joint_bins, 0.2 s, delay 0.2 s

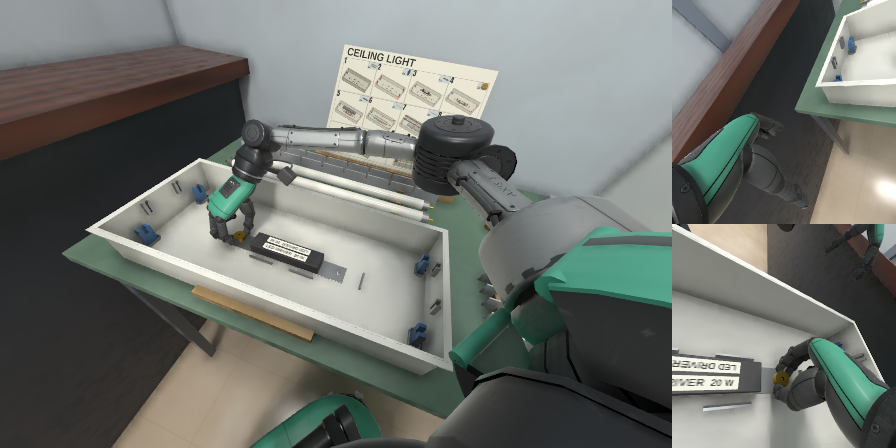R joints 97 34 -97 77 123 -65 -70, 536 -66 23, 0 -2 -100, -22 97 -2, 17, tips 14 33 124, 24 65 125, 6 64 125, -10 40 62, -21 40 55. L joints 30 45 3 132 46 -105 27, 461 285 141, 0 0 -100, -100 0 0, 96, tips 15 12 123, 21 -106 124, 4 -106 125, -13 -107 122, -28 -104 102. Torso joints 199. Base. Head -32 37. Camera 152 -46 427, 56 -42 -72, -52 -85 9

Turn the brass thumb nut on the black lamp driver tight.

153 133 98 155 86 163 220 6 128 128 128 128 128 128 128 128 128 128 129 127 128 129 126 128 128 128 129 128 127 128 255 128 128 128 128 128 128 128 128 128 128 128 128 128 128 128 128 128 128 128 128 128
